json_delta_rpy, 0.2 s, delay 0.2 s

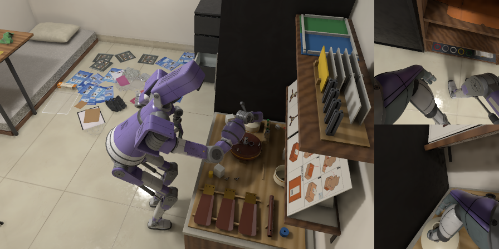R 647 174 902, -1 71 -71, 100 0 -2, 26, tips 15 18 125, 15 76 126, 6 43 74, -10 41 66. L 122 312 540, -59 -53 -60, -65 -12 75, 96, tips 15 12 123, 21 -106 124, 4 -106 125, -13 -107 122. Base. Camera 219 -1171 2181, 0 71 -71, 100 -2 -1

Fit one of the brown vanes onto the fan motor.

{"right": {"grip": 0.35, "thumb": {"thumb_x": 0.2, "thumb_y": -7.2, "thumb_z": 0.5}, "index": {"index_x": 1.0, "index_y": 9.0, "index_z": 0.5}, "middle": {"middle_x": -0.5, "middle_y": 2.5, "middle_z": 12.8}, "ring": {"ring_x": 0.0, "ring_y": -1.7, "ring_z": 8.2}}}
